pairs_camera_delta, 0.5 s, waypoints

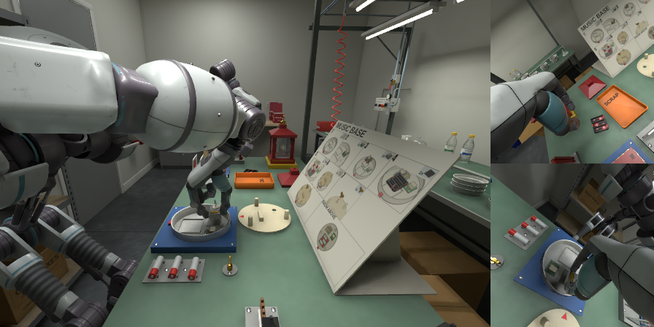R -83 125 589, 16 90 41, -99 16 4, 13, tips 21 35 153, 23 82 155, 9 56 79. L 14 -155 950, -1 95 31, -98 -6 16, 9, tips 21 -37 153, 24 -79 155, 8 -54 93. Camera 346, 1 -95 -31

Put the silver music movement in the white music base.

R: position x=-2 y=+8 z=+0 rotation rx=+0.4 ry=+0.3 rz=+0.5 grip=-13 thumb thumb_x=+2 thumb_y=+18 thumb_z=-5 index index_x=+3 index_y=-18 index_z=-5 middle middle_x=+0 middle_y=-1 middle_z=+1 | L: position x=+0 y=+0 z=+0 rotation rx=+0.2 ry=-0.3 rz=+0.2 grip=-1 thumb thumb_x=+0 thumb_y=+0 thumb_z=+0 index index_x=-1 index_y=-1 index_z=+0 middle middle_x=+0 middle_y=+0 middle_z=-1
